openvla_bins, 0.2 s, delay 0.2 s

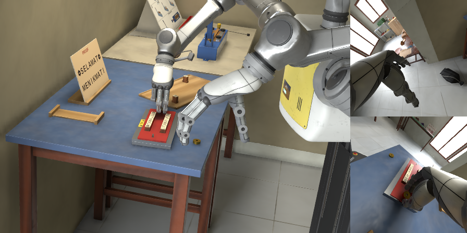R -41 -32 2006, -9 92 39, -13 38 -92, 29, tips 15 28 134, 25 73 135, 6 73 135, -11 44 71. L 77 36 1148, -9 91 40, 98 2 18, 104, tips 9 10 133, 25 -112 135, 6 -113 135, -11 -113 131. Base. Camera 815, 9 -91 -40

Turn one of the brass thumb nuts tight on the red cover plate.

128 129 128 134 49 93 72 128 128 128 128 128 128 128 128 128 128 128 128 128 128 128 128 128 128 255 128 128 128 128 128 128 128 128 128 128 128 128 128 128 128
